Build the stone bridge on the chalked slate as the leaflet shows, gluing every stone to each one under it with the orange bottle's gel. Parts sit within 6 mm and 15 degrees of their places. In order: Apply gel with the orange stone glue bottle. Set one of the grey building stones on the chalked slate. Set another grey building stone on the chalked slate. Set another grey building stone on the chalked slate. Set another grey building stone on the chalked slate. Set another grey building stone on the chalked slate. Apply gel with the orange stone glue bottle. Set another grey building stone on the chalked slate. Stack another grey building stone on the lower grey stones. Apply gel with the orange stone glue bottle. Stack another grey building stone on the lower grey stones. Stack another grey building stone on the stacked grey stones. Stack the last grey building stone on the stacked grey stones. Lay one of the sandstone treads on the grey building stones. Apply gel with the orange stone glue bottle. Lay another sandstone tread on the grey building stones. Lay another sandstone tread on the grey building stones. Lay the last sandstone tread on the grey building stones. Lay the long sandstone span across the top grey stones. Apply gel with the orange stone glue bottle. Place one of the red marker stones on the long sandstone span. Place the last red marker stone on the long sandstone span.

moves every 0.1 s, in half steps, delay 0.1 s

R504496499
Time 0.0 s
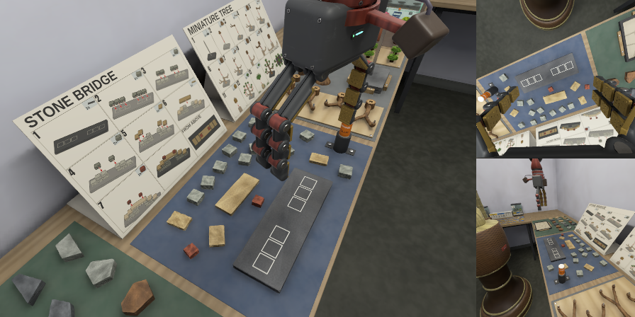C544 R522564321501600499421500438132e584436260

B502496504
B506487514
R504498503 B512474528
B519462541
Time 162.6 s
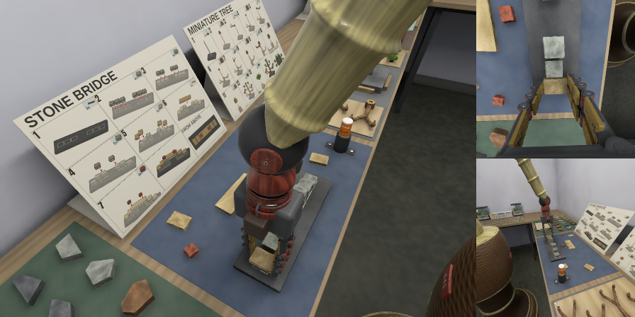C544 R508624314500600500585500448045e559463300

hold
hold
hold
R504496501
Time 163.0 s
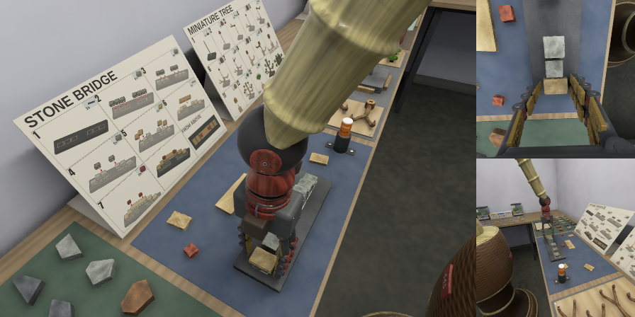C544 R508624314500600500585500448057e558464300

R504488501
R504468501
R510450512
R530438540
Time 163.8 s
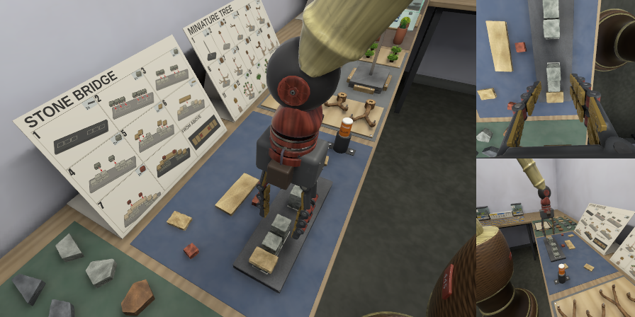C544 R519609331500600499585500448057e574453305

R569476595
R569474593
R569476595
R569474595
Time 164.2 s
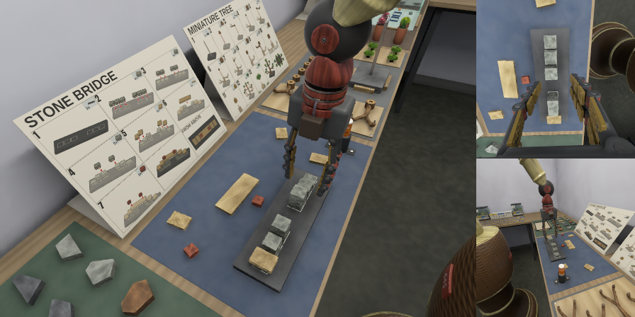C544 R533604350499600499585500448057e583450313

R569474595
R569474595
R569476595
R569476595502500498500
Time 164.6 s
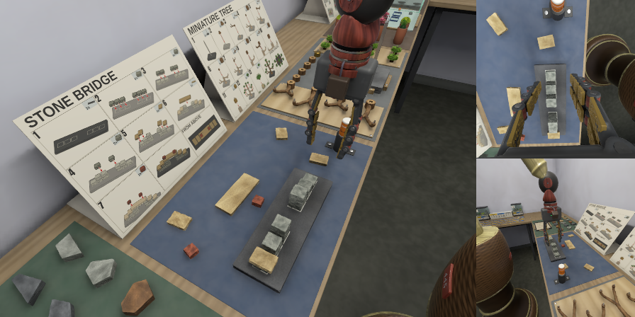C544 R547599370499600499585500448057e591448320

R569476595
R567474595
R564486588
R557512579
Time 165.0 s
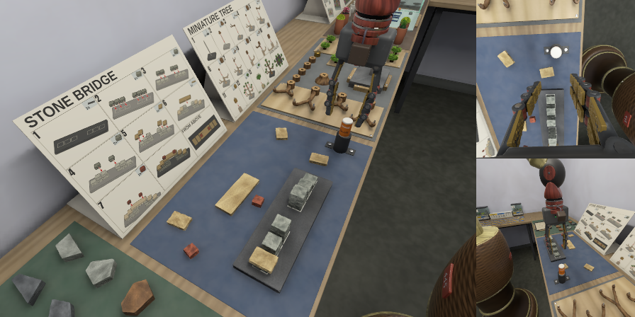C544 R561595389499600499585500448057e597449327

R545546559
R523578530
R505590507
R499572496
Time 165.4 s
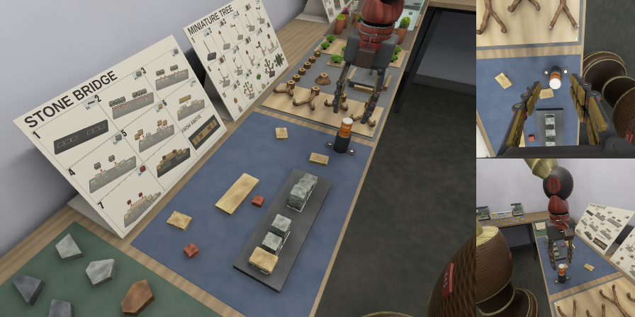C544 R567609397500600498585500448057e596457339

R499542496
R501516496
R503504496
hold
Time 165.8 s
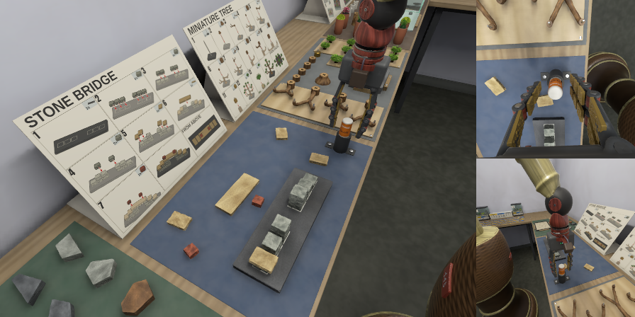C544 R567615397500600499585500448057e594461342

hold
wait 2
R499496496
hold
R499496496
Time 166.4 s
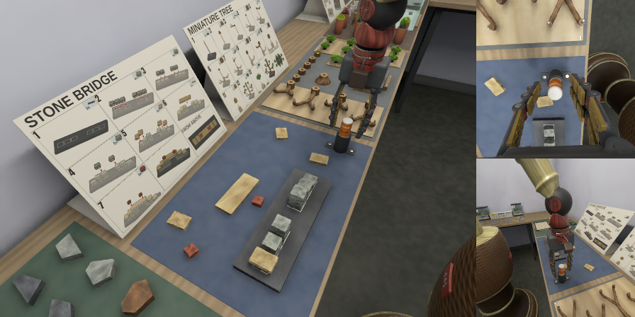C544 R566615397500600499585500448057e594461341

hold
hold
R500498498502500500464
hold
hold
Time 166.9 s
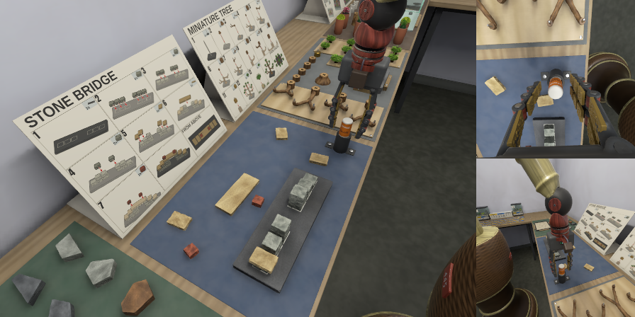C544 R566615397500600500585500448057e594461341

hold
hold
hold
hold
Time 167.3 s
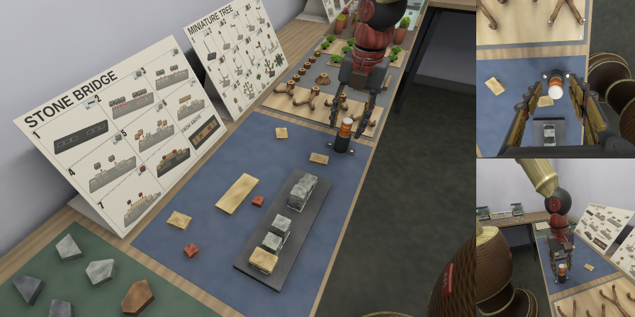C544 R566615397500600500585500448049e594461341

hold
hold
hold
R500494498
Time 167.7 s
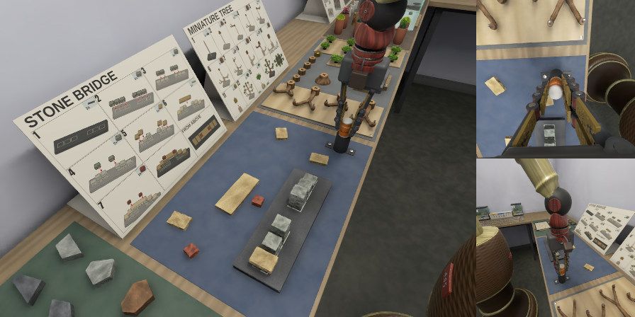C544 R566615397500600500585500448025e594461341

R502480498
R503460496
R501430496
R497406493
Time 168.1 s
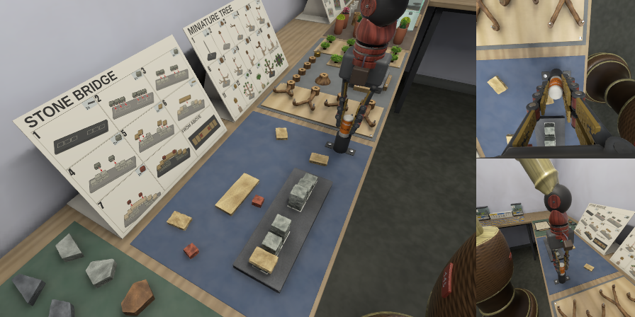C544 R566612397500600500585501448024e595458339

R481414470
R460442440
R443472419
R436490412
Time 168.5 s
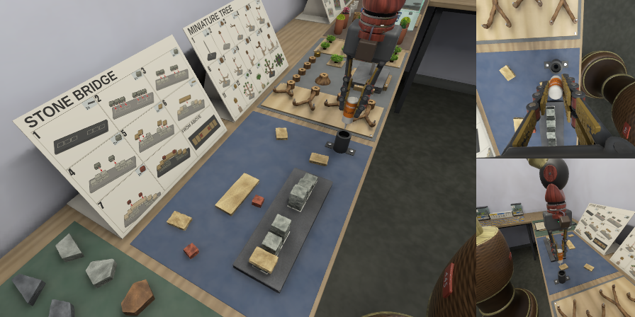C544 R561596389500600501585501448024e596448326

R437502408
R437502408
R437500408
R437500408
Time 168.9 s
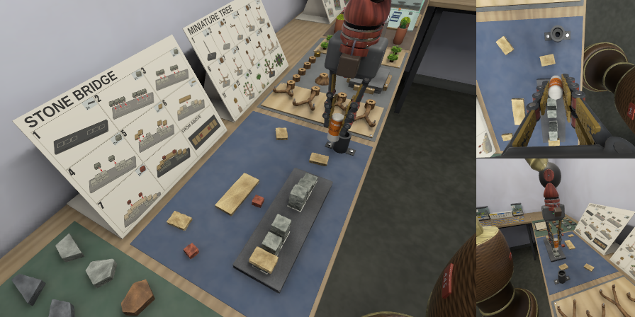C544 R547596371501600501585500448024e592447317

R437502408
R437502408
R437502408
R439502408
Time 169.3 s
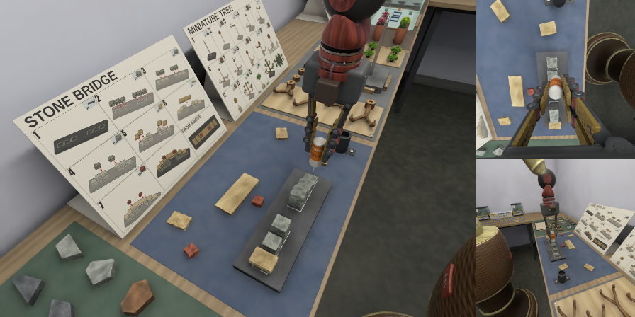C544 R535597354501600502585500448024e587446311

R439502408496500501500
R439502408
R440504412
R443510419
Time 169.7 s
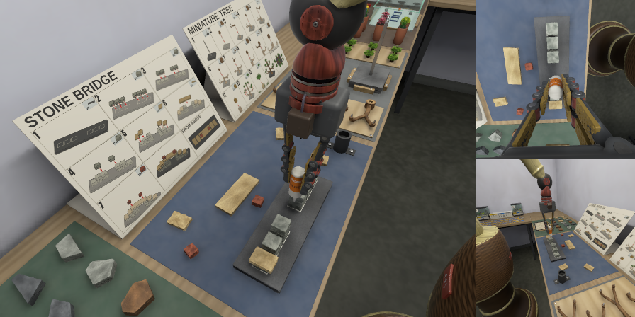C544 R522597335501600501585500448024e581447304

R458514440
R474516461
R489508482
hold
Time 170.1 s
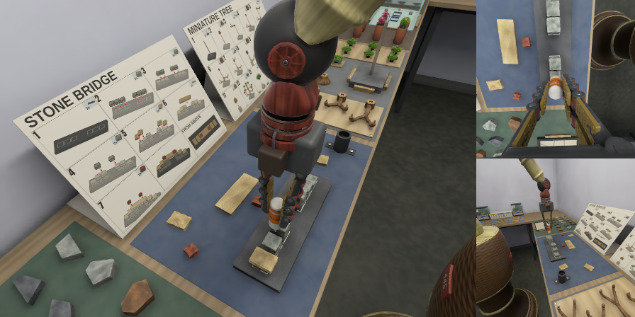C544 R513600322501600501585500448024e575449299

R502498500
hold
hold
hold
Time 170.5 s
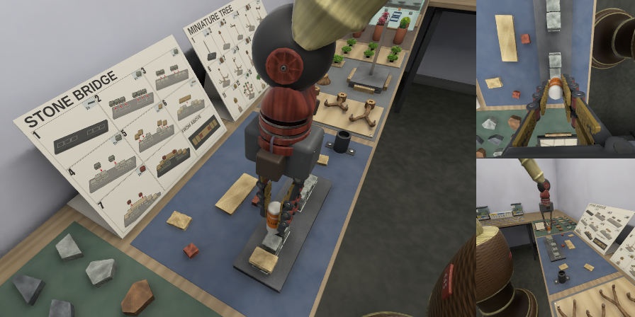C544 R512601322500600500585500448024e574450299

R504496503
R506496503
hold
hold
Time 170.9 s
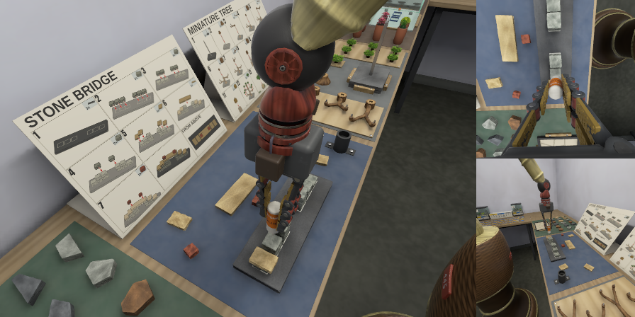C544 R512601322500600500585500448024e574450299

hold
R502520502
R504540503
R506534501
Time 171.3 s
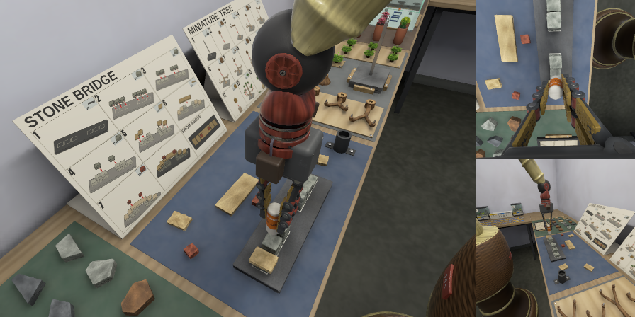C544 R512605322501600500585499448024e571452300

R502504500
R506468501500498502500
R511446508
R520456528
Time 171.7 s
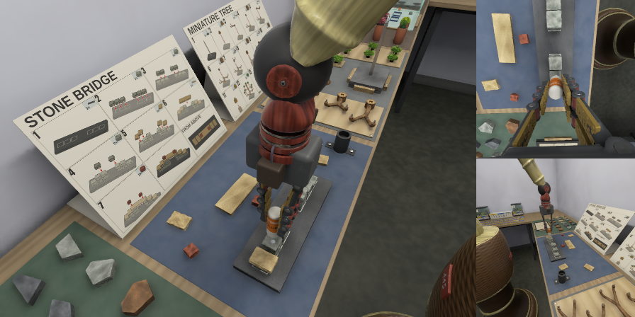C544 R513603322500600500586500449024e572451300

R527484543
R524510539
R512520522
R507514507
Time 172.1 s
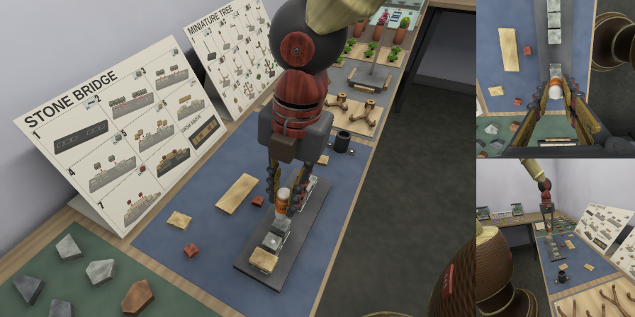C544 R517601329500600499586500449024e577449302

R504502503502500500500
R505484505
R512474514
R527474541
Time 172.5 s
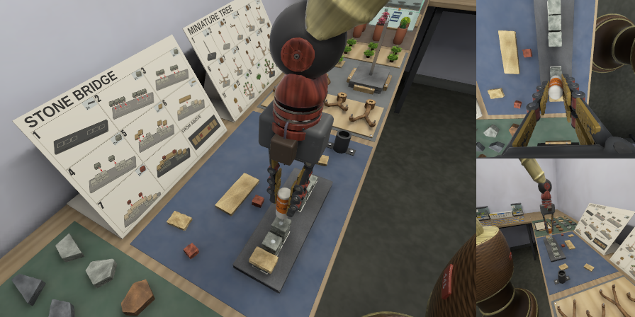C544 R517601330500600500586500449024e576450303

R543484566
R549496582
R547504579
R533516553
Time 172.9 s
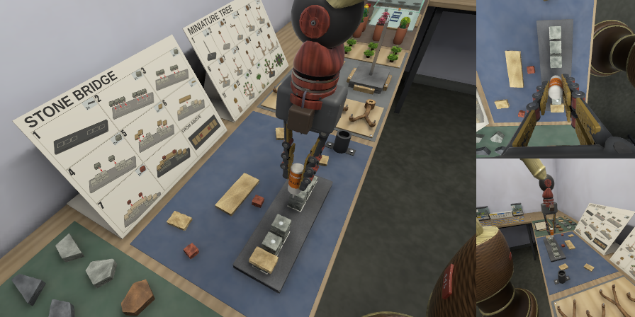C544 R525599344499600499586500449024e581448307

R518522525
R507516507
R502500500
R506484503
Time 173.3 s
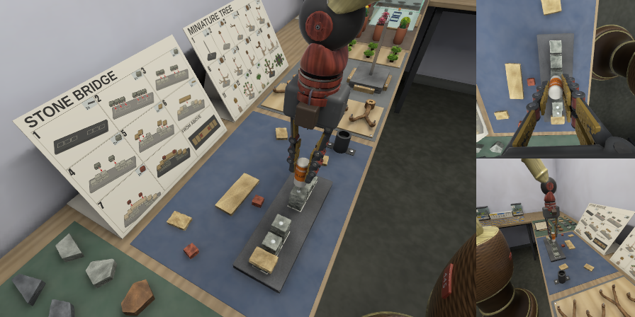C544 R529603349500600500586500449024e581450312

R510474512
R521478530
R529494544
R522518536
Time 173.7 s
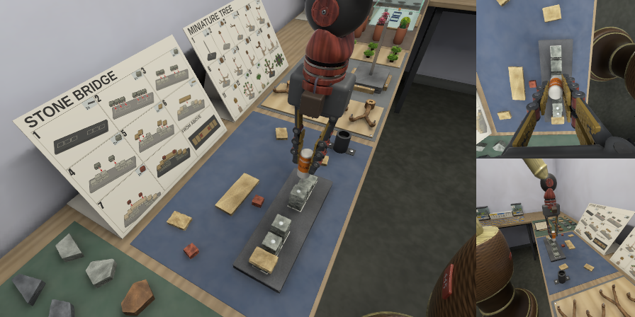C544 R531599353499600500586500449024e584448312

R511532518
R503532505
R502524500
R502510498
